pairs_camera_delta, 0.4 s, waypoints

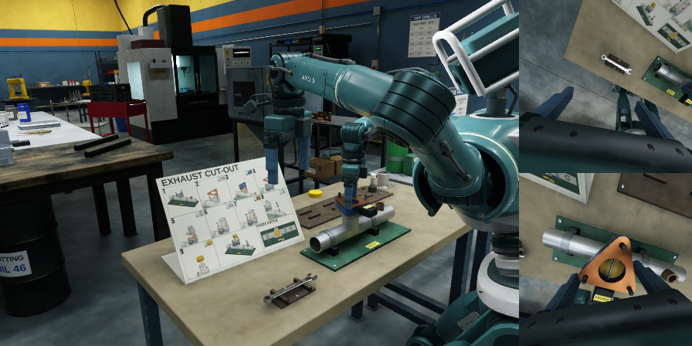R 281 83 1139, 3 96 29, 37 -28 89, 95. L 63 -5 782, 4 96 28, 60 -25 76, 110. Base. Camera 554, -4 -96 -28

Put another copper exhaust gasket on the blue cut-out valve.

R: position x=+0 y=+3 z=+1 grip=-3 | base forward=+0 left=+0 turn_left=+0.0
